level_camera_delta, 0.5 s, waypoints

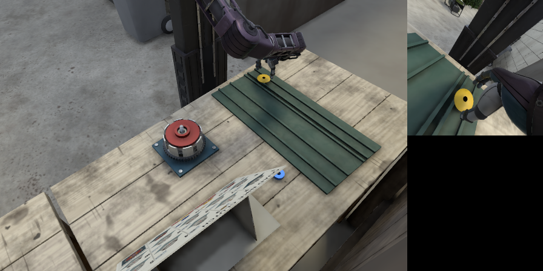R 210 736 913, -1 100 2, -58 -2 81, 60, tips 13 3 104, 20 76 105, 5 76 105, -8 33 55, -18 32 50. Base. Camera 792, -4 78 62, 100 5 0

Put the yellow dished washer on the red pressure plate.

R498538503500493500499t500500500i500500500m500500500r500500500l500500500 B500500500
